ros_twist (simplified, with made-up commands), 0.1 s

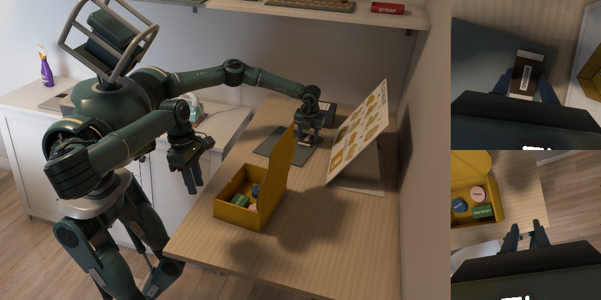R 366 -169 1097, 26 -2 -97, -8 -100 0, 30. L 585 501 941, 3 26 -97, 99 -16 -1, 52. Base. Camera 692 -993 1726, -25 83 -51, 95 30 3

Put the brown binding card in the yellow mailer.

right_twist: {linear: {x: 0.000, y: 0.000, z: 0.000}, angular: {x: 0.00, y: 0.00, z: 0.00}}
right_gripper: {position: 0.030}
left_twist: {linear: {x: -0.008, y: -0.026, z: 0.165}, angular: {x: -0.08, y: -0.04, z: 0.00}}
left_gripper: {position: 0.047}
cmd_vel: {linear: {x: 0.000, y: 0.000}, angular: {z: 0.00}}
